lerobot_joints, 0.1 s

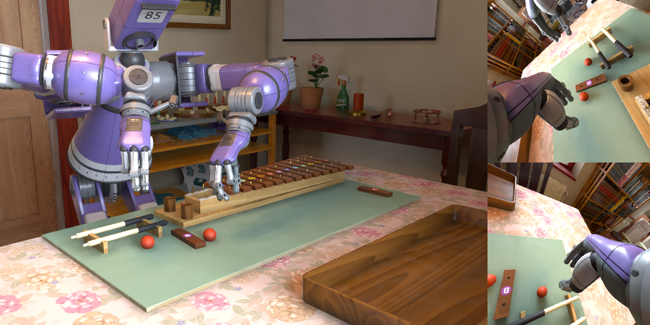R joints 139 41 -106 113 63 -87 102, 554 -157 168, 0 0 -100, 88 -48 0, 36, tips 15 21 125, 23 73 126, 6 73 125, -10 40 66. L joints 130 36 -104 97 91 -47 -9, 566 51 117, 10 13 -99, -39 92 8, 36, tips 15 -21 125, 24 -73 126, 6 -72 126, -10 -40 66. Torso joints 331. Base. Camera 1517 -529 448, -82 53 -23, 55 84 0
{"right_j1.pos": 138.9, "right_j2.pos": 41.3, "right_j3.pos": -105.9, "right_j4.pos": 113.0, "right_j5.pos": 62.7, "right_j6.pos": -87.0, "right_j7.pos": 101.9, "right_grip.pos": 38, "right_thumb_x.pos": 14.8, "right_thumb_y.pos": 21.5, "right_thumb_z.pos": 124.5, "right_index_x.pos": 23.4, "right_index_y.pos": 72.5, "right_index_z.pos": 125.8, "right_middle_x.pos": 6.0, "right_middle_y.pos": 72.7, "right_middle_z.pos": 125.4, "right_ring_x.pos": -10.1, "right_ring_y.pos": 40.3, "right_ring_z.pos": 66.0, "left_j1.pos": 129.8, "left_j2.pos": 36.5, "left_j3.pos": -103.5, "left_j4.pos": 96.7, "left_j5.pos": 91.2, "left_j6.pos": -47.2, "left_j7.pos": -9.1, "left_grip.pos": 38, "left_thumb_x.pos": 15.1, "left_thumb_y.pos": -21.1, "left_thumb_z.pos": 124.8, "left_index_x.pos": 23.9, "left_index_y.pos": -72.5, "left_index_z.pos": 125.9, "left_middle_x.pos": 6.0, "left_middle_y.pos": -72.2, "left_middle_z.pos": 125.6, "left_ring_x.pos": -10.0, "left_ring_y.pos": -40.4, "left_ring_z.pos": 66.1, "t1.pos": 331.0, "forward.pos": 0.0, "left.pos": 0.0, "turn_left.pos": 0.0}

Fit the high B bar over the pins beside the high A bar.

{"right_j1.pos": 136.0, "right_j2.pos": 34.8, "right_j3.pos": -105.7, "right_j4.pos": 109.9, "right_j5.pos": 63.3, "right_j6.pos": -93.0, "right_j7.pos": 113.4, "right_grip.pos": 38, "right_thumb_x.pos": 15.0, "right_thumb_y.pos": 21.7, "right_thumb_z.pos": 124.6, "right_index_x.pos": 23.5, "right_index_y.pos": 72.4, "right_index_z.pos": 125.9, "right_middle_x.pos": 6.0, "right_middle_y.pos": 72.5, "right_middle_z.pos": 125.3, "right_ring_x.pos": -10.2, "right_ring_y.pos": 40.3, "right_ring_z.pos": 66.1, "left_j1.pos": 131.3, "left_j2.pos": 41.1, "left_j3.pos": -105.7, "left_j4.pos": 101.1, "left_j5.pos": 85.0, "left_j6.pos": -46.8, "left_j7.pos": 3.2, "left_grip.pos": 38, "left_thumb_x.pos": 15.2, "left_thumb_y.pos": -20.8, "left_thumb_z.pos": 124.8, "left_index_x.pos": 23.9, "left_index_y.pos": -72.6, "left_index_z.pos": 125.9, "left_middle_x.pos": 6.0, "left_middle_y.pos": -72.3, "left_middle_z.pos": 125.6, "left_ring_x.pos": -10.0, "left_ring_y.pos": -40.5, "left_ring_z.pos": 66.2, "t1.pos": 330.0, "forward.pos": -0.2, "left.pos": 0.2, "turn_left.pos": 0.0}
